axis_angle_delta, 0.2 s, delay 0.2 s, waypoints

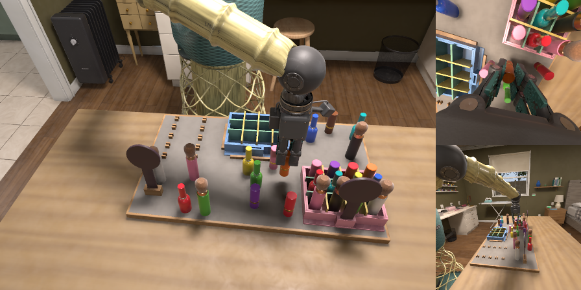R 829 51 126, 0 1 -100, 96 -27 0, 20. Camera 1295 -151 679, -69 6 -72, 13 99 -5

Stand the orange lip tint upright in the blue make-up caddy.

position: -5.6 1.3 7.8; rotation: -0.83 -0.54 -0.09 0.6; gripper: 1.6
